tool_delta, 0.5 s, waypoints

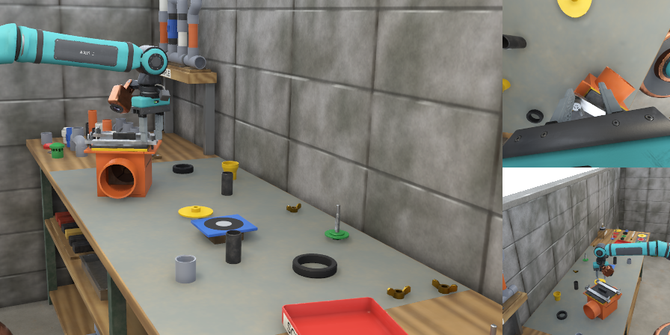R -289 355 1803, 0 100 0, -65 0 -76, 45. Camera 547, 1 24 97, 100 -2 0

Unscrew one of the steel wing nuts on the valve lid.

R460482500500500500501
